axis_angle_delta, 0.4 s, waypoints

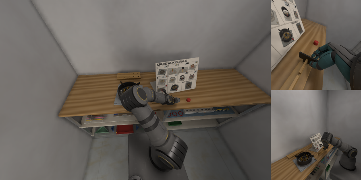R 423 -202 44, 45 -14 -88, -13 -99 9, 14, tips 13 26 104, 20 52 105, 5 53 105. Base. Camera 17 153 693, 65 -5 -76, -7 -100 0

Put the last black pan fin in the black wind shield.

position: 0.0 0.0 0.0; gripper: 0.3; thumb: 0.0 0.6 0.1; index: 0.0 -0.7 0.0; middle: 0.0 -0.6 0.0
base: 0.0 0.0 0.0
